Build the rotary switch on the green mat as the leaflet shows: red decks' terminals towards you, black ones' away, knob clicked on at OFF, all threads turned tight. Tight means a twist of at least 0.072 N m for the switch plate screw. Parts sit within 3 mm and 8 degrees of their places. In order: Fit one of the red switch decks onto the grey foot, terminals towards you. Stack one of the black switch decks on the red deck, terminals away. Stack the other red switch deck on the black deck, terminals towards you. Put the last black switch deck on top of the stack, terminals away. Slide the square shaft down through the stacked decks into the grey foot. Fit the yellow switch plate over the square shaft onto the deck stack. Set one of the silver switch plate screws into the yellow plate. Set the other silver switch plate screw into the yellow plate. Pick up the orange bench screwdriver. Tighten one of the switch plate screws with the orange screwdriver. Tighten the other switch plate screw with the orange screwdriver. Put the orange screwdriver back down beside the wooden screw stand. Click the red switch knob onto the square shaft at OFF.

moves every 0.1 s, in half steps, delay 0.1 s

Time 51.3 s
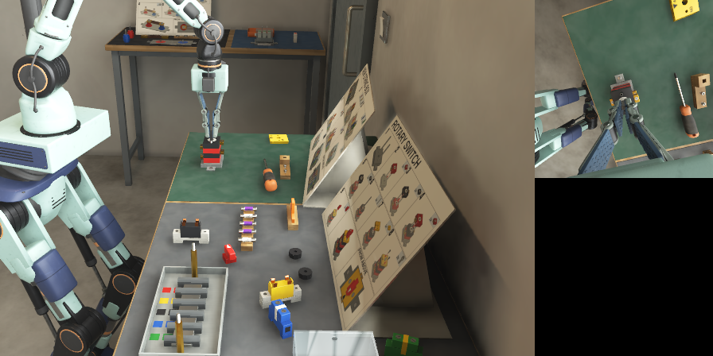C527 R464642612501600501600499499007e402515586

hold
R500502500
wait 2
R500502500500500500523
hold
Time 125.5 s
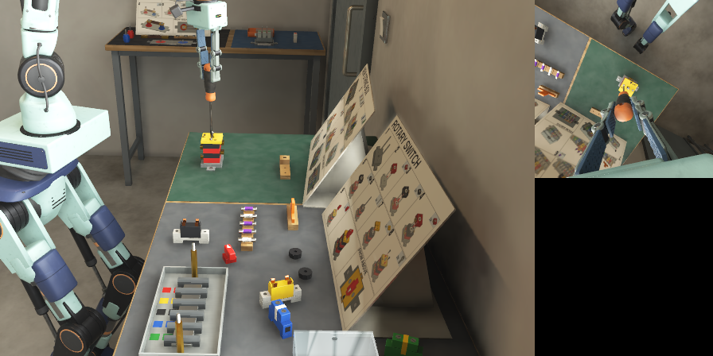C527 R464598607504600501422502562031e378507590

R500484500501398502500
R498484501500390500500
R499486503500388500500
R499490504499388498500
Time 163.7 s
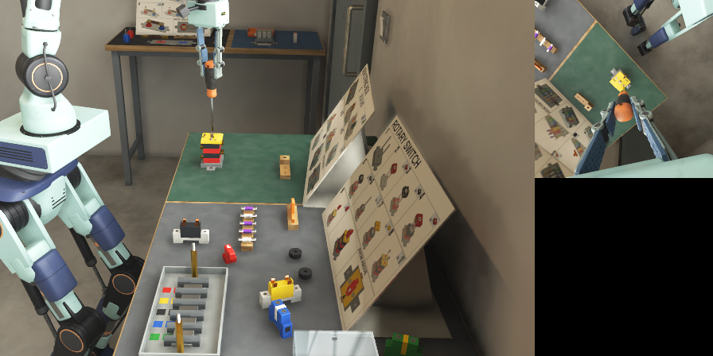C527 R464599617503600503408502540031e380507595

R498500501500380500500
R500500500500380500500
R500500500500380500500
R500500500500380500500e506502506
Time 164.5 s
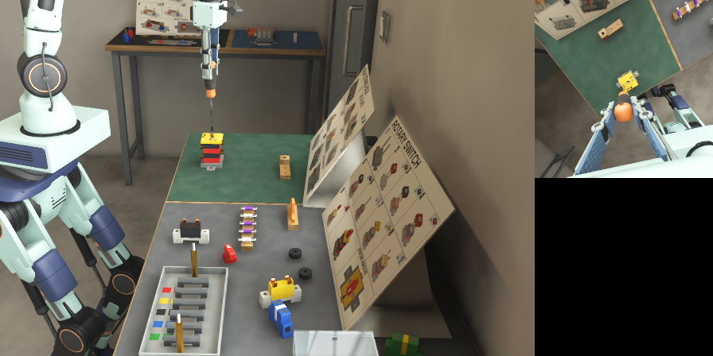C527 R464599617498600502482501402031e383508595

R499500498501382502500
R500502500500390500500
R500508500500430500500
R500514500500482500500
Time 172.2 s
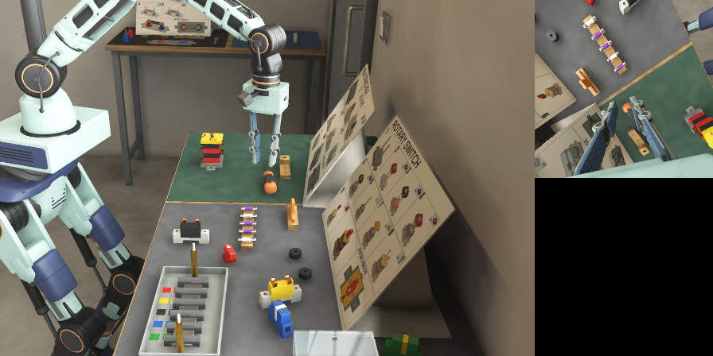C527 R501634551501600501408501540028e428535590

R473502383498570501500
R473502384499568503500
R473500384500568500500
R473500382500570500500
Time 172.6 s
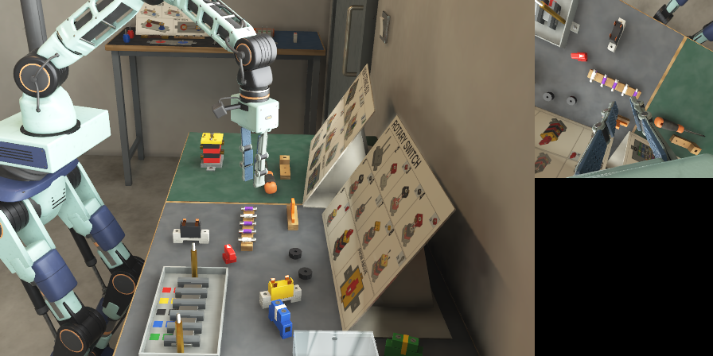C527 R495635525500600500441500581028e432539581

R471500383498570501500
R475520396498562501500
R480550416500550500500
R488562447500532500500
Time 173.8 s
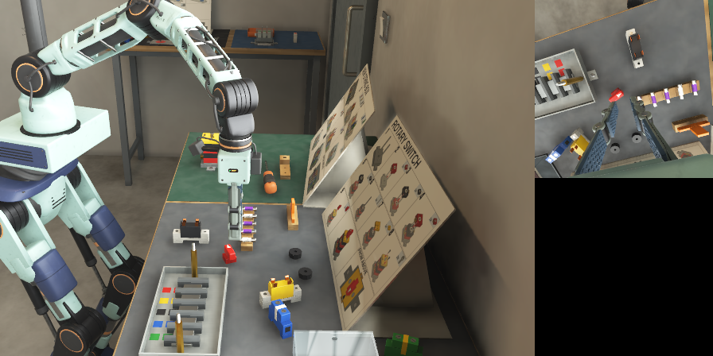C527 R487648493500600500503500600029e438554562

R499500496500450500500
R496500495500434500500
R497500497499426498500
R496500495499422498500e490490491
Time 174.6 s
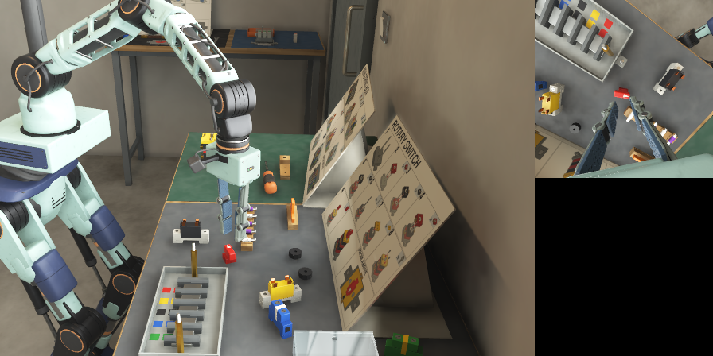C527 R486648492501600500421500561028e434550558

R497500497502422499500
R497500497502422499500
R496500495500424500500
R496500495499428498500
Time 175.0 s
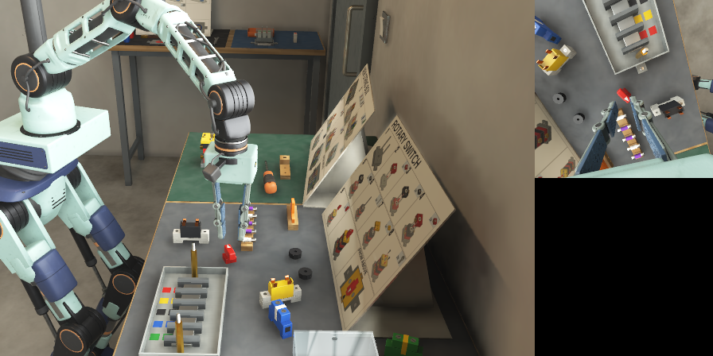C527 R485648491500600501400500499028e431548553

R497500497500444500500
R497500499500462500500
R500500500500482500500
hold
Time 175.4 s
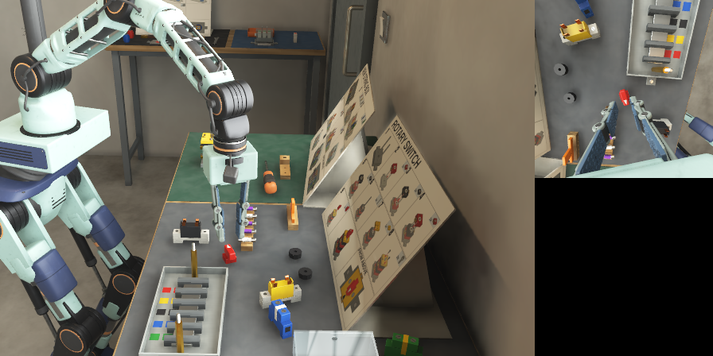C527 R484648490500600500407500462028e429547551

R500500500
hold
R500502500
R500512500
R499526498
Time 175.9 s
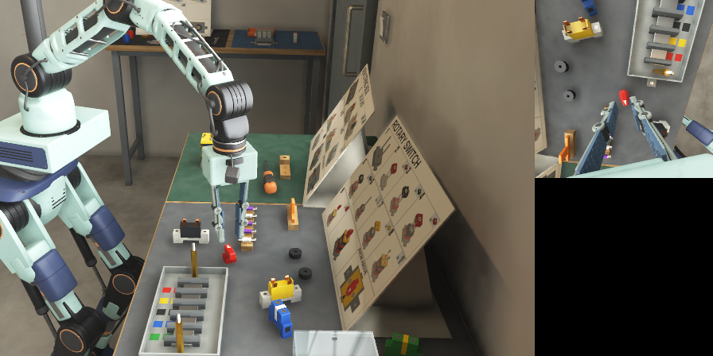C527 R484648490500600500407501462028e429547551

R499536498
R498540501
R500534500
R500526500
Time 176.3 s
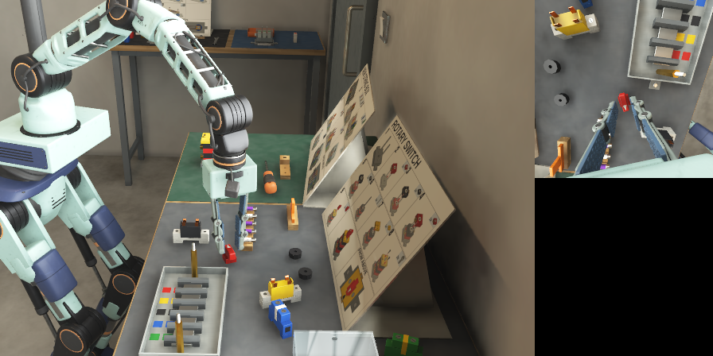C527 R484656490500600500407500462028e431550550

R500516500
hold
hold
R500498500500500500471
hold
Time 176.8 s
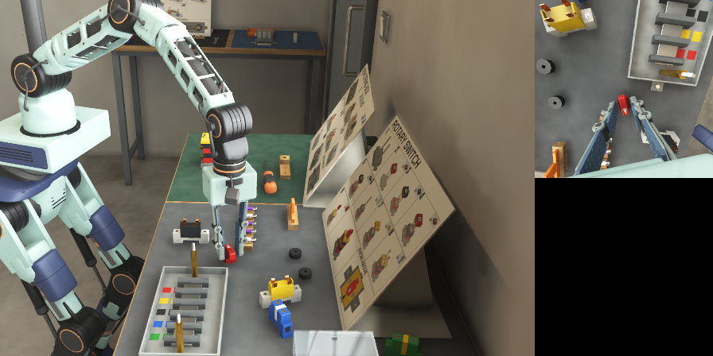C527 R484659490500600500407500462028e431551549

hold
hold
hold
hold
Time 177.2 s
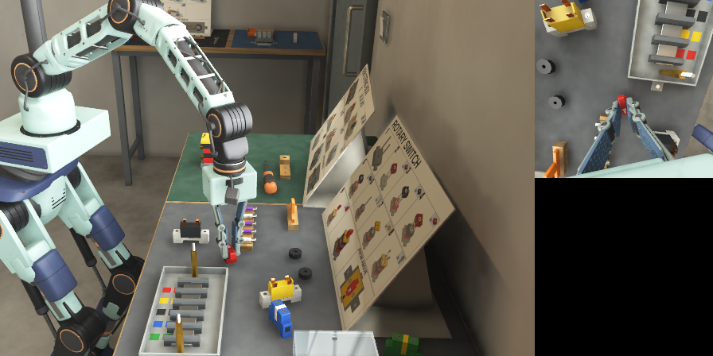C527 R484658490500600500407500462013e431551549

hold
hold
R500484500
R500464500e498486511
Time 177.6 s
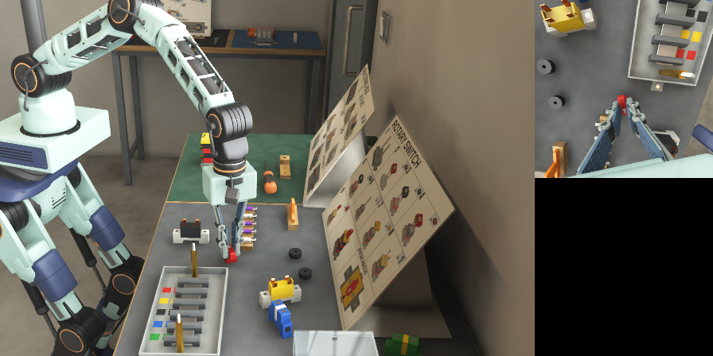C527 R484658490500600500407500462013e431551549

R500434500
R499412503
R497400516500496500500
R494404538500490500500
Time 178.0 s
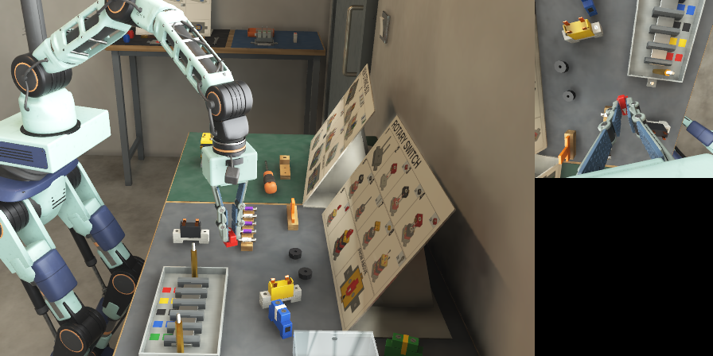C527 R484645490501600500407501462013e429545552

R490432569501482502500
R488460595501474502500
R489484609501470502500
R485494611501468502500
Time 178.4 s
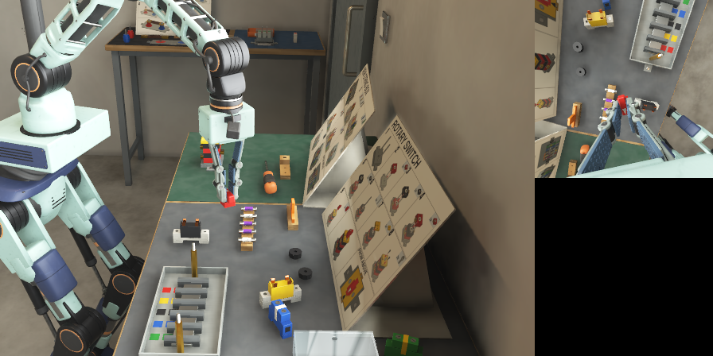C527 R482630504501600500413501451013e422532562

R484500609501468502500
R485500611502470499500
R485500613502470499500
R487498610501470502500
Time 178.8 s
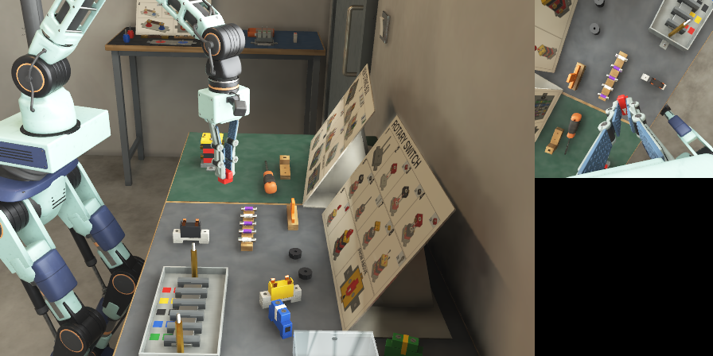C527 R479629531501600500429501429013e411520576

R487500610501468502500
R486500608501470502500
R485498611501470502500
R487498610502470499500
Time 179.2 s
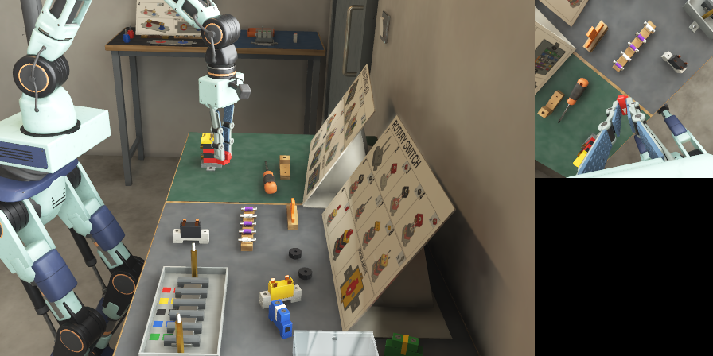C527 R476629553501600500445500416013e405516583

R486500608502470499500
R485500611501468502500
R485500611501468502500
R485500611502470499500
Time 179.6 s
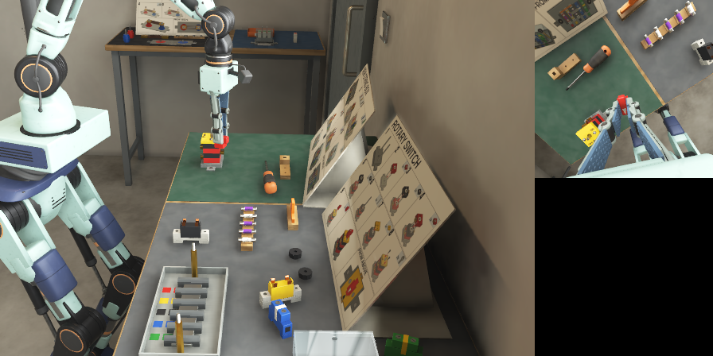C527 R473629580500600499469500405013e398513590

R485498611502470499500
R486500608501470502500
R490500594501474502500
R491504573502480499500
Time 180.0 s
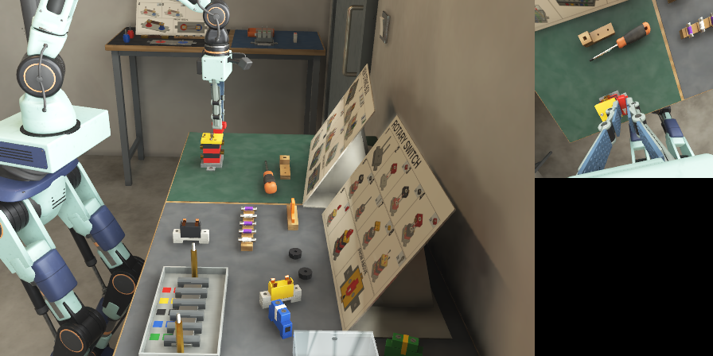C527 R470629604500600500491500400013e396512595

R493510542502488499500e499504517
R496516520502494499500
R500512506
hold
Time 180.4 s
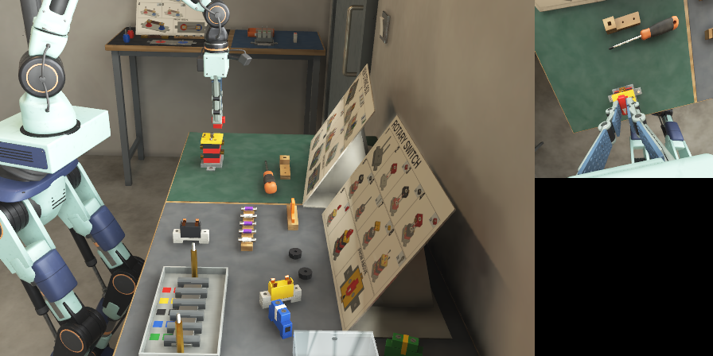C527 R469632612501600500500500400013e397513598

hold
hold
R489504499
R478508499
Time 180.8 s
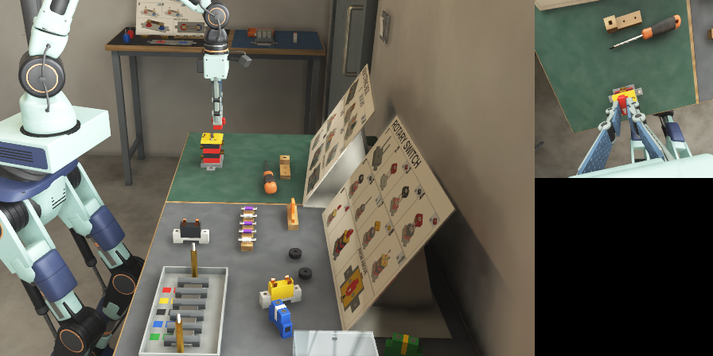C527 R469632612501600501500501400013e397513598

R477512499
R481514500
R489516499
R498516501
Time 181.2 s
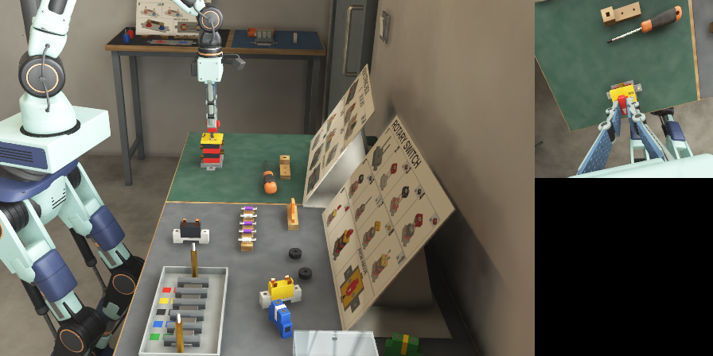C527 R464634612501600500500500400013e395512597

R500520500
R500520500
R500512500
hold
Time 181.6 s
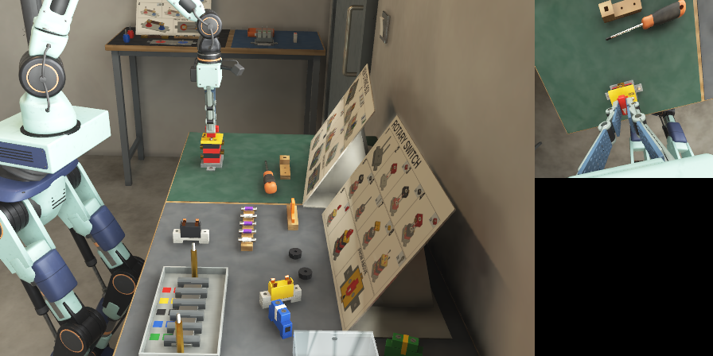C527 R464638612501600500499500400013e397513598

hold
R498512501
R498520501
R498530501
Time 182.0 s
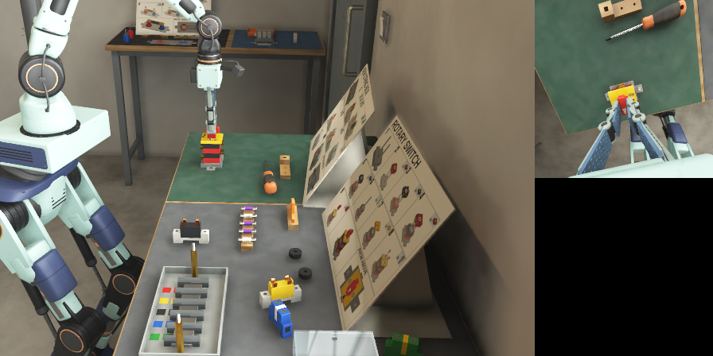C527 R464638612501600500499500400013e397513598

R498538501
R496538501
R496536501
R504504501
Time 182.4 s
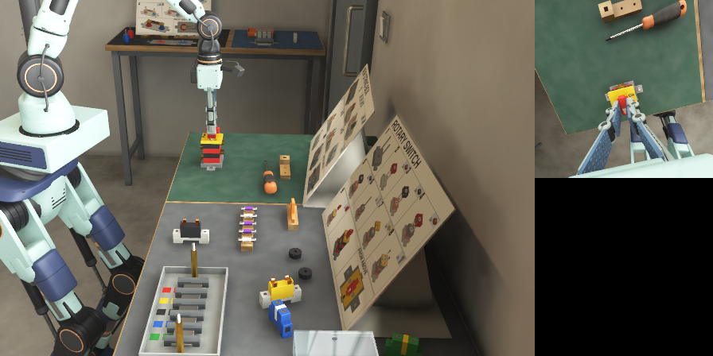C527 R464639612501600501499501400013e398514598

hold
hold
hold
hold
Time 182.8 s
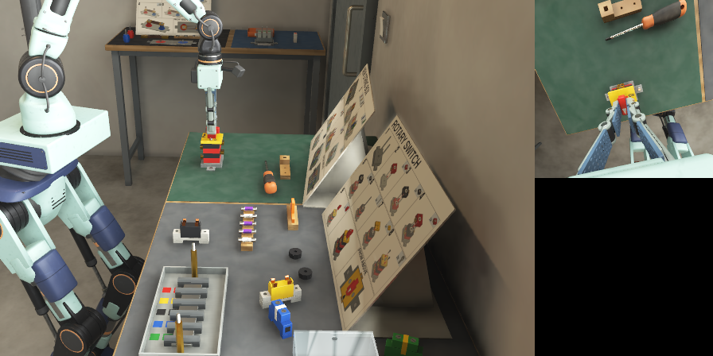C527 R465639612501600500499500400013e397514598

R503502501
R503500501
R503498501
R503496501
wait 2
R503496501500500500527
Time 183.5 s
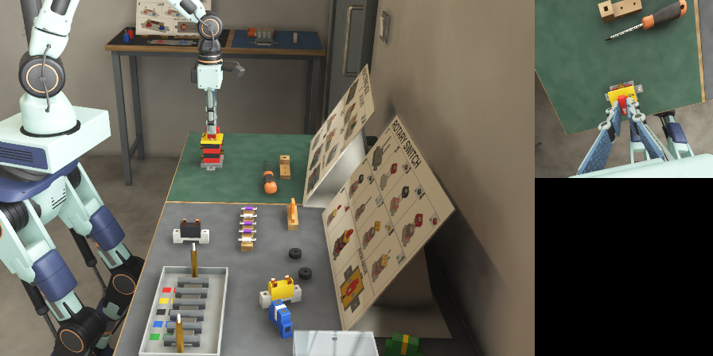C527 R465639612501600500499500400013e397513598

hold
hold
hold
hold
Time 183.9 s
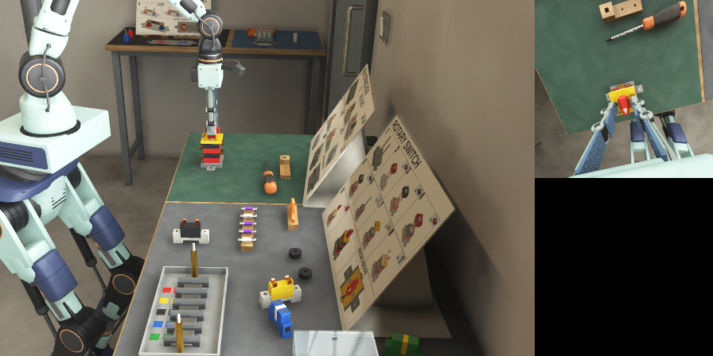C527 R465638612501600500500500400038e397513598

hold
R500496500
R500482500
R500462500
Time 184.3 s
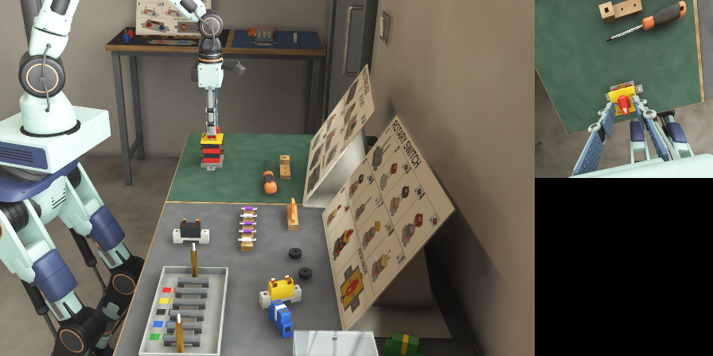C527 R465636612501600500500500400040e396513598

R493438498
R487422498
R473414496
R467418496
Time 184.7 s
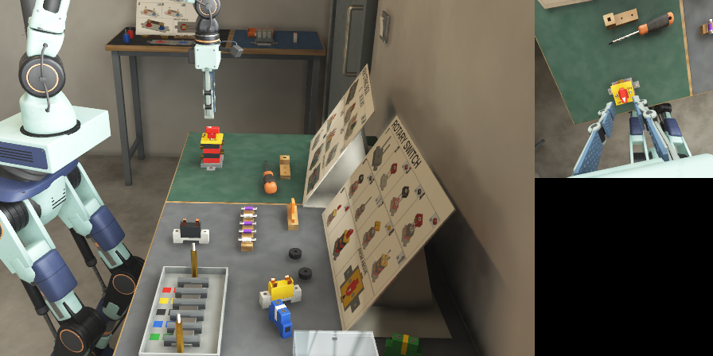C527 R462620611501600500499501400040e386509594

R472438497
R482464498
R494486500
hold
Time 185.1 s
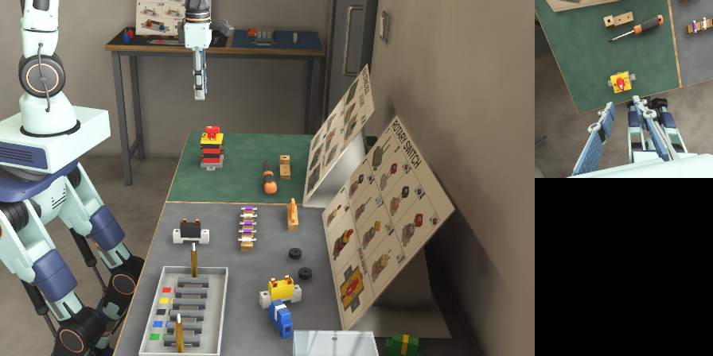C527 R457611611501600501499501400040e378507591

hold
hold
hold
hold
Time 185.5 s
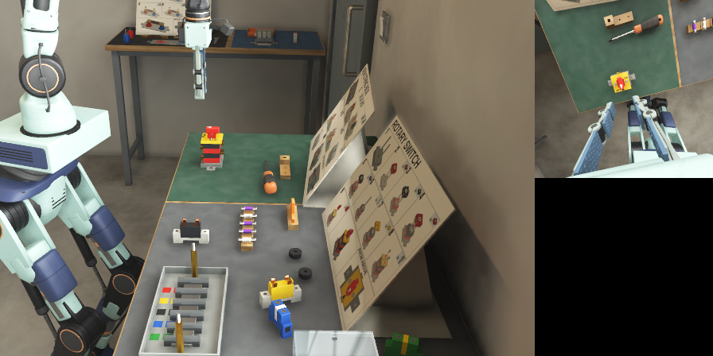C527 R457611611501600500499500400040e379507591

hold
hold
hold
hold
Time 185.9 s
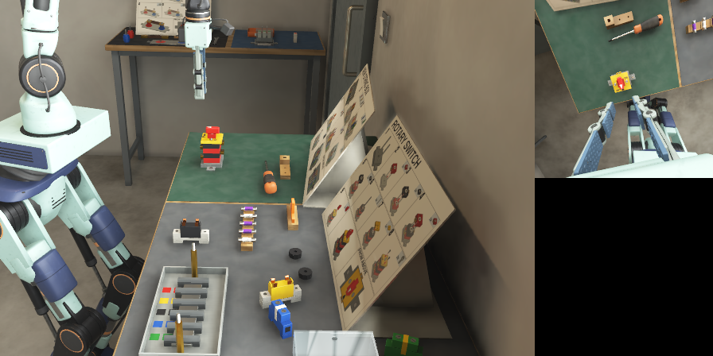C527 R457611611501600500499500400040e379507591

hold
hold
hold
hold
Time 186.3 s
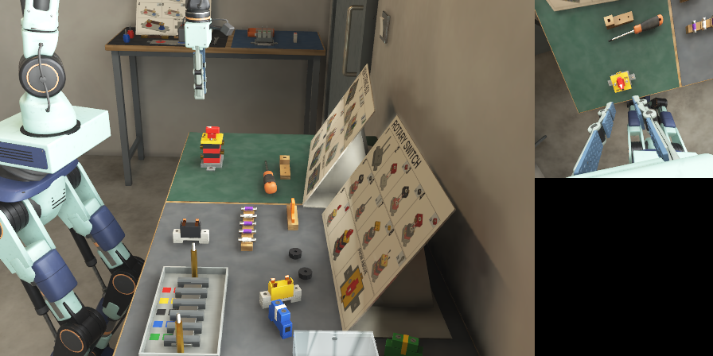C527 R457611611501600500499500400040e379507591

done
